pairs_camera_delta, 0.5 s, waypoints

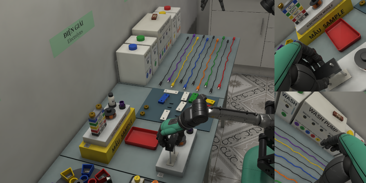R 437 -479 1703, 9 83 56, -93 -13 34, 96, tips 15 -12 123, 21 106 124, 4 106 125, -13 107 122, -28 104 102. L 133 189 1127, 9 80 60, 90 20 -39, 25, tips 15 -27 124, 21 -67 126, 4 -67 125, -13 -66 122, -28 -64 110. Base. Camera 929, -8 -83 -56

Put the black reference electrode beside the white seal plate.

R: position x=+0 y=+0 z=+0 | L: position x=+3 y=+30 z=+20 rotation rx=+0.0 ry=+0.0 rz=+0.0 grip=-15 thumb thumb_x=+0 thumb_y=-19 thumb_z=-6 index index_x=+0 index_y=+11 index_z=-3 middle middle_x=+0 middle_y=+4 middle_z=-2 ring ring_x=+1 ring_y=+3 ring_z=-1 little little_x=+0 little_y=-1 little_z=+0 | base forward=+0 left=+0 turn_left=+0.0
